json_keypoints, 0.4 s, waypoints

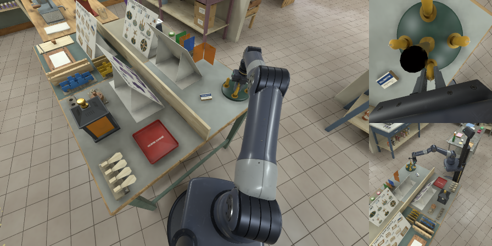R 721 -3 941, 1 1 -100, 9 -100 -1, 19. Base. Camera 10 168 1590, 53 11 -84, 21 -98 0
{"arm": {"points": [720.3, -3.9, 1060.7, 719.4, 16.9, 940.9, 723.1, -22.0, 940.5]}, "base": [0.0, 0.0, 0.000]}

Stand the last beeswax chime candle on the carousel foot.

{"arm": {"points": [720.4, -4.5, 1049.8, 719.8, 14.3, 930.0, 723.0, -20.6, 929.6]}}
